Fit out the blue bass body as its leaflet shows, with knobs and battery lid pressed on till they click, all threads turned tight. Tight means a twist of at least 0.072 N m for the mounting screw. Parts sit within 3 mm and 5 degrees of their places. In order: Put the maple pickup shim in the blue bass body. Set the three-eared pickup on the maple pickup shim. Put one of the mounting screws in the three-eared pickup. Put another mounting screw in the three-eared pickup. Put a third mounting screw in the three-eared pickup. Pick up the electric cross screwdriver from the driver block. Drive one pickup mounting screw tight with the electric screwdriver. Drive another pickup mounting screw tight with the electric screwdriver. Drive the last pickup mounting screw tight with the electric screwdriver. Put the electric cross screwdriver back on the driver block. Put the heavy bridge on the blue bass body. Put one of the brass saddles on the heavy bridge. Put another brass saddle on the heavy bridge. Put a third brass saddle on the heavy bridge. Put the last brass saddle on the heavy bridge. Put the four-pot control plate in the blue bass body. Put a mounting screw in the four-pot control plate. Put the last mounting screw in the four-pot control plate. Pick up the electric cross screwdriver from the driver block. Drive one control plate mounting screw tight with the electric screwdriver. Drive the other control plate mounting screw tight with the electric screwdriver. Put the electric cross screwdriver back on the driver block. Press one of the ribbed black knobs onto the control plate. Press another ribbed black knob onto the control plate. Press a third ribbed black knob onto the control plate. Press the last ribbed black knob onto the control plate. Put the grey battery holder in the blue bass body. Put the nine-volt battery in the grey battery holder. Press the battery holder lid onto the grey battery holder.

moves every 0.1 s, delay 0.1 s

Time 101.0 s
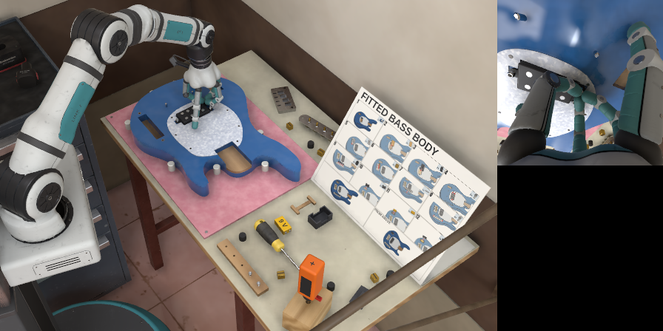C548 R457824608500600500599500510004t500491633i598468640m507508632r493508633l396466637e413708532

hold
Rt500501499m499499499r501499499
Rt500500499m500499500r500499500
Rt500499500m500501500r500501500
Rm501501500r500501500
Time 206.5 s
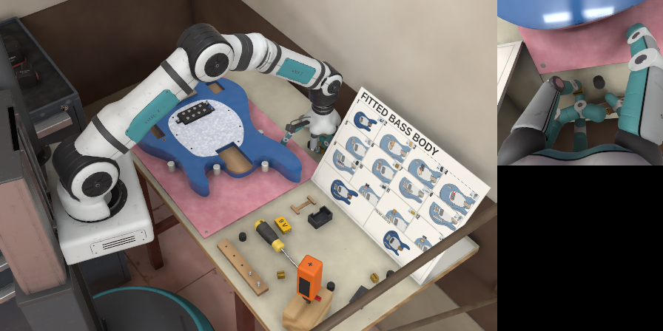C548 R539830570500600500546500589040t500489645i596469641m533545646r490514650l520507593e468711524

R465481527500502500500
R459485533500502500500
R458489534500503500500
R457491534
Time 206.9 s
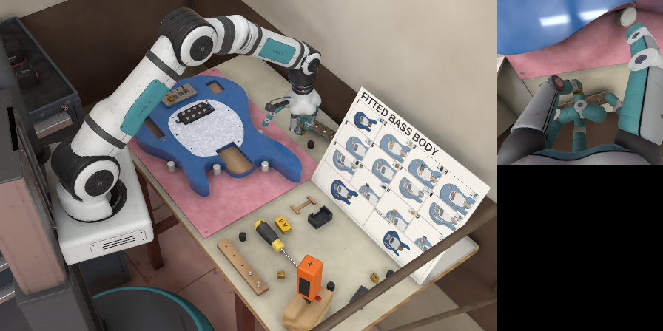C548 R520824586500600499549500587040t500488646i596469641m533545646r490513650l520507593e458704529

R456491533501502500500
R455490531501503500500
R454491529500503501500
R452491527500502501500
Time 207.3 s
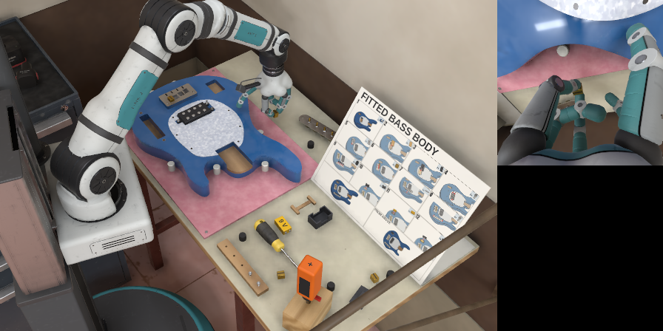C548 R503821599500600500552500585040t500488646i596469641m533545646r490513650l520507593e448700535

R451491525500502500500
R450491522501502500500
R449491520501502501500
R449491518500502501500
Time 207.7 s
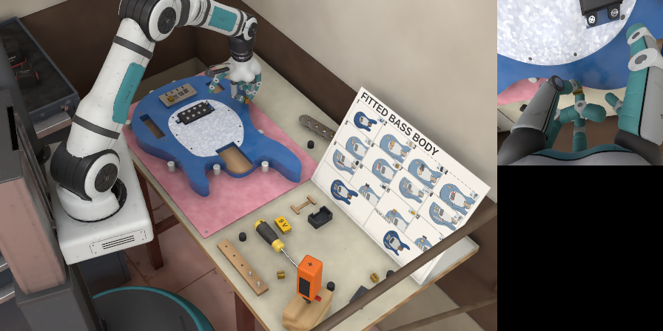C548 R478817611500600500555500583040t500488646i596469641m533545646r490513650l520507593e437696538

R448491516500503500500
R447491514
R446491513500502501500
R448493513500503501500
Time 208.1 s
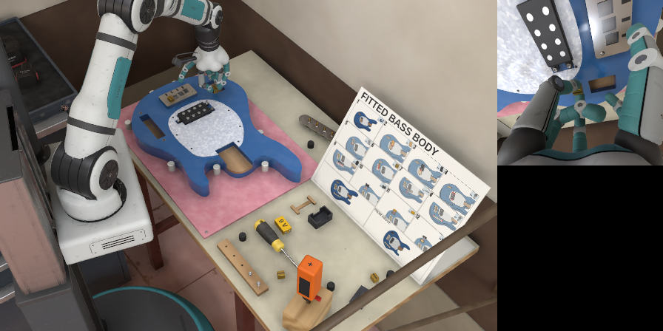C548 R458814617500600500558500582040t500488646i596469641m533545646r490513650l520507593e427692539

R451496512
R464502508501501501500
R478506504501501501500
R491504501
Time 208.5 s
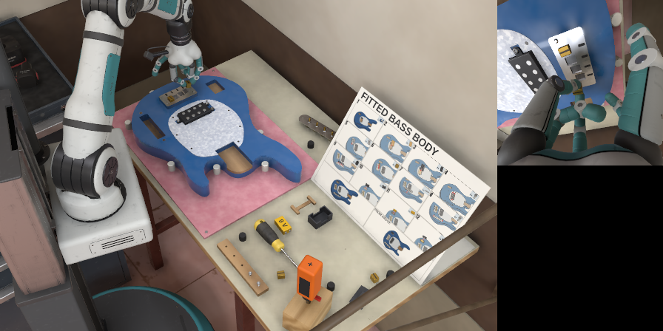C548 R442815621500600500560500580040t500488646i596469641m533545646r490513649l520507593e420692541

hold
R500499499500500500500
hold
hold
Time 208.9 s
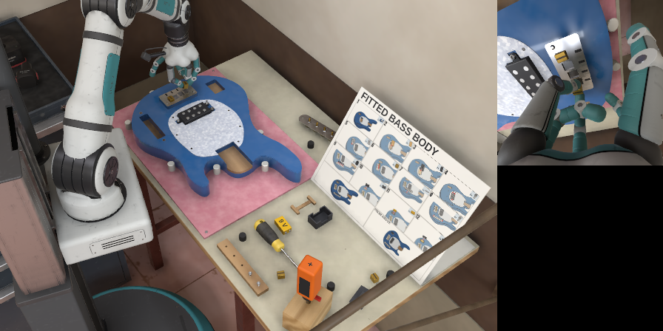C548 R441815621500600500560500580040t500488646i596469641m533545646r490513650l520507593e420692541

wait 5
R500505499498495503500
R500510499496491505500
R501509500497494503500
R500505499
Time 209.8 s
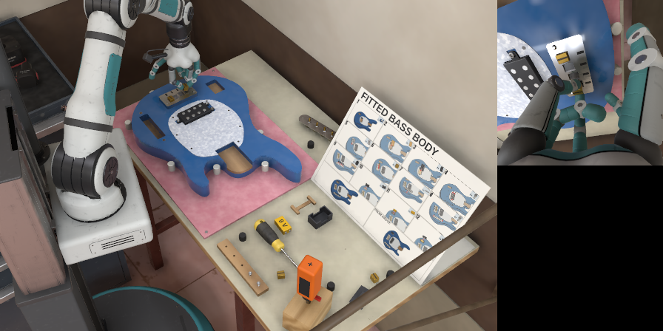C548 R441819621495600496553506584040t500488646i596469641m533545646r490513650l520507593e422696544

hold
hold
R500499499
hold
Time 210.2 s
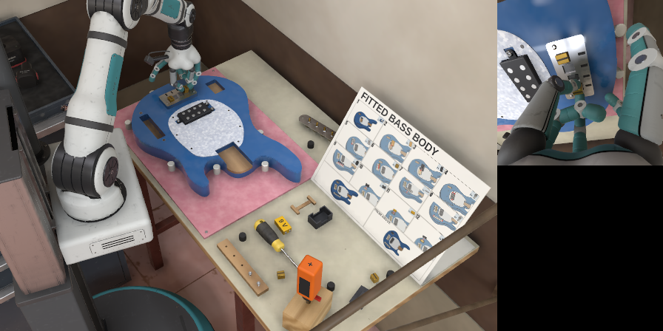C548 R441819621495600496553506585040t500488646i596469641m533545646r490513649l520507593e422696545

hold
hold
Rt500496500r499503500
hold
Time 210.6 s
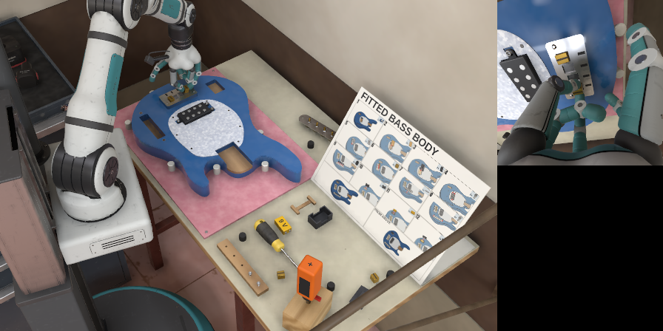C548 R441819621495600496553506584042t500486646i596469641m533545646r490514649l520507593e422696545

Rr500503500
Rt500496500r499503500
Rr498502500
Rt500498500
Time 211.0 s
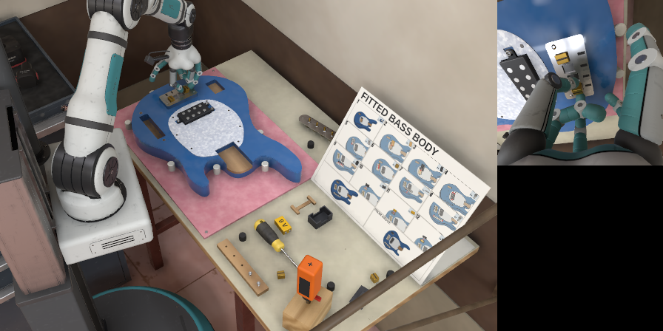C548 R441819621495600496553506584047t500482646i596469641m533545646r488517649l520507593e422696545

Rr498502500
Rr498502500
Rr498502500
hold
